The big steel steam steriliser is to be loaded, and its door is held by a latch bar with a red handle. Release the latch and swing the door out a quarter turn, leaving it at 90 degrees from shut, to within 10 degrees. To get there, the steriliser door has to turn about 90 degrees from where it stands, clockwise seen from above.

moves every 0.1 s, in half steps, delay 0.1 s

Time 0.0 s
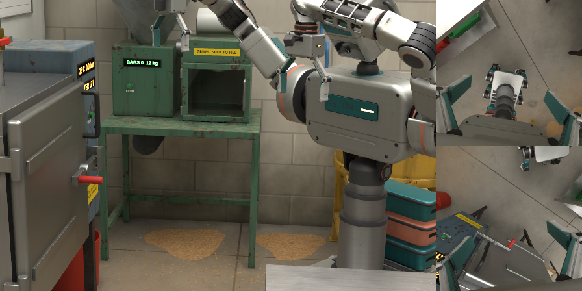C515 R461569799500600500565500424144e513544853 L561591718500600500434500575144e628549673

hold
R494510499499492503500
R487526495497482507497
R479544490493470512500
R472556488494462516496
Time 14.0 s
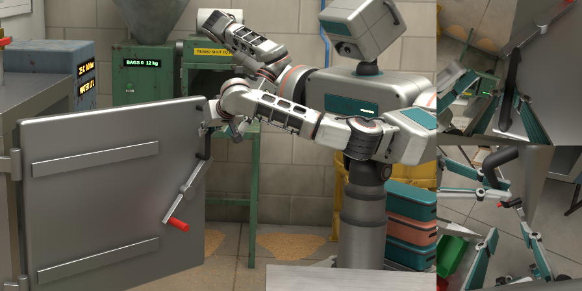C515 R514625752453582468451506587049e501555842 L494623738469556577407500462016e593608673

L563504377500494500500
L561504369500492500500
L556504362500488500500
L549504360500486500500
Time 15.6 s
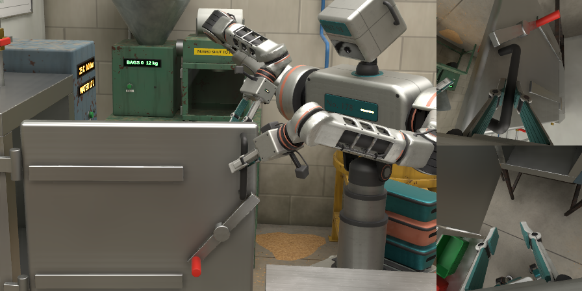C515 R514625752452582468451506587049e501554842 L515623651440555557431500428016e630609645

L492504406499470498500
L495504429499476498500
L497504453499484498500
hold
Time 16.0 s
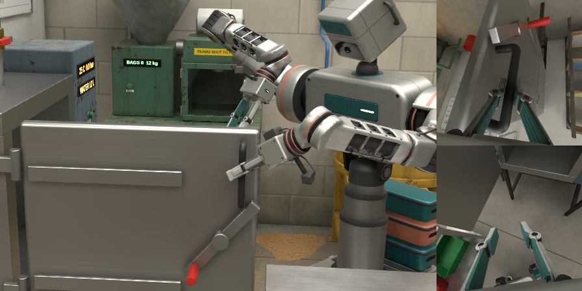C515 R514625752452582468451506587049e501554842 L514623637432555549441500419016e630608645

hold
L503504491
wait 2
L504502492499496498518
L506502491
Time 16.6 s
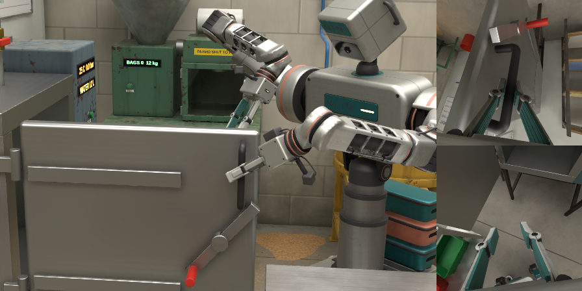C515 R514625752452582468451506587049e501554842 L513623636432555547443500418016e629607645

hold
L509498489
L518484488
L531472479
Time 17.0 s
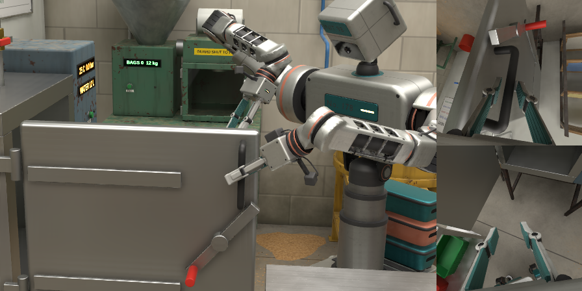C515 R515624751452582468451505587049e501554842 L514623634431556546444500417034e630607644

L550460466
L564450452500500500540
L571446444502500499540
L569448445500500500540
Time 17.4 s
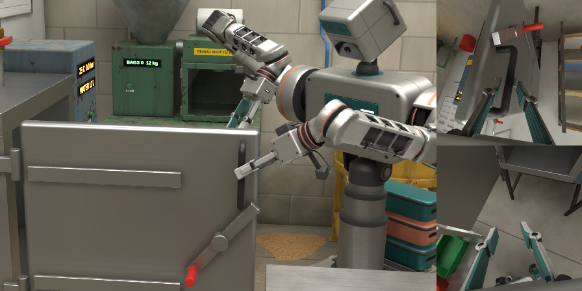C515 R515624752452582468451505587049e501554842 L521617630431556546445500417034e635604643

L551464461500500500539
hold
L509494492
hold
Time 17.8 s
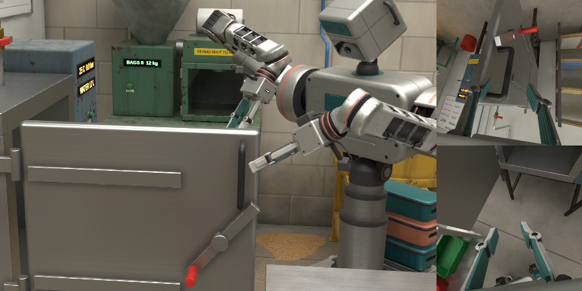C515 R515624752452582468452505587049e501554842 L530611623431556546445500417076e639600642

hold
hold
hold
hold
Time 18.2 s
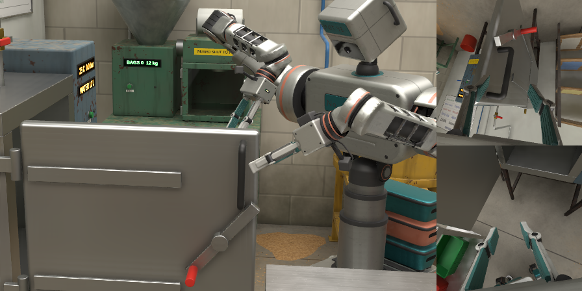C515 R515624752452582468451505587049e501554842 L530611622431556546445500417084e639600642

hold
hold
hold
hold
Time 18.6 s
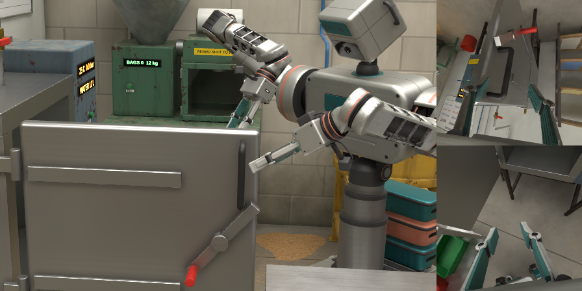C515 R515624752452582468451505587049e501554842 L530611623431556546445500417084e639600642

hold
hold
hold
hold
